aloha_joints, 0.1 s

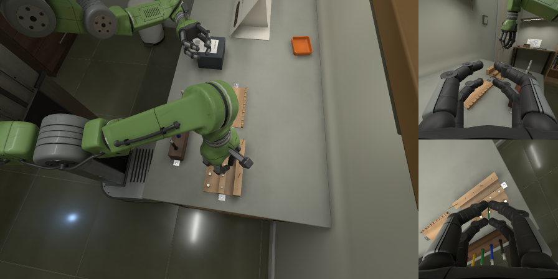R joints -9 -1 66 48 124 135 -95, 568 -149 187, 12 -9 -99, -62 -78 -1, 0, tips 19 -7 147, 18 8 147, -18 7 146, -18 -7 146. L joints 45 -15 58 33 135 -133 34, 477 251 190, 49 -87 0, -87 -49 0, 18, tips 18 17 147, 18 -17 147, -18 -17 147, -18 17 146. Torso joints 776. Base. Camera 561 -296 716, -7 37 -93, 100 6 -5
[0.785, -0.267, 1.016, 0.572, 2.356, -2.315, 0.595, 0.14, 0.018, 0.017, 0.147, 0.018, -0.017, 0.147, -0.018, -0.017, 0.147, -0.018, 0.017, 0.146, -0.152, -0.015, 1.143, 0.832, 2.157, 2.353, -1.660, 0.00, 0.019, -0.007, 0.147, 0.018, 0.008, 0.147, -0.018, 0.007, 0.146, -0.018, -0.007, 0.146, 0.776, 0.000, 0.000, 0.000]

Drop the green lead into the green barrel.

[0.785, -0.267, 1.016, 0.572, 2.354, -2.312, 0.593, 0.14, 0.018, 0.017, 0.147, 0.018, -0.016, 0.147, -0.018, -0.017, 0.147, -0.018, 0.017, 0.146, -0.257, -0.129, 1.257, 0.870, 2.068, 2.463, -1.642, 0.00, 0.019, -0.005, 0.146, 0.018, 0.006, 0.146, -0.018, 0.007, 0.146, -0.018, -0.007, 0.146, 0.776, 0.000, 0.000, 0.000]
